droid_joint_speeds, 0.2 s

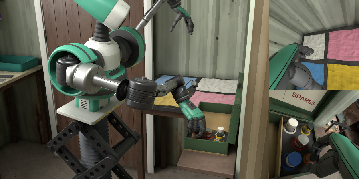R joints 91 8 -102 102 -131 98 -59, 439 59 853, 0 0 -100, 91 -42 -1, 26, tips 15 26 125, 24 68 125, 6 67 125, -10 40 66, -22 40 59. L joints -66 61 124 106 85 -115 20, 191 590 1172, -15 -13 -98, -76 -62 20, 96, tips 15 12 123, 21 -106 124, 4 -106 125, -13 -107 122, -28 -104 102. Torso joints 237. Base. Camera 770 -1115 1487, -43 83 -34, 89 45 -3

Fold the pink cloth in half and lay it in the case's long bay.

[0.10, 0.04, 0.10, 0.07, 0.10, 0.08, -0.04, 0.72, 0.000, 0.000, 0.000, 0.000, 0.000, 0.000, 0.000, 0.000, 0.000, 0.000, 0.000, 0.000, 0.000, 0.000, 0.000, 0.00, 0.00, 0.00, 0.00, 0.00, 0.00, 0.00, 0.00, 0.000, 0.000, 0.000, 0.000, 0.000, 0.000, 0.000, 0.000, 0.000, 0.000, 0.000, 0.000, 0.000, 0.000, 0.000, 0.000, 0.000, 0.000, 0.00]
